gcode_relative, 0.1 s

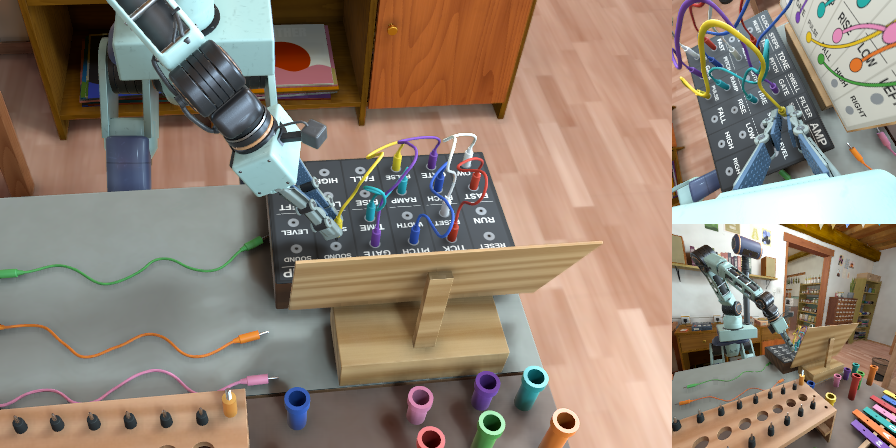R 499 214 118, 9 53 -85, 99 -16 0, 11. Base. Camera 1192 105 933, -64 11 -76, 11 99 5

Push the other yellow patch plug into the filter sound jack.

G91 G1 X0.2 Y-0.5 Z-2.4 A0.3 B-0.2 C0.0 S0.3
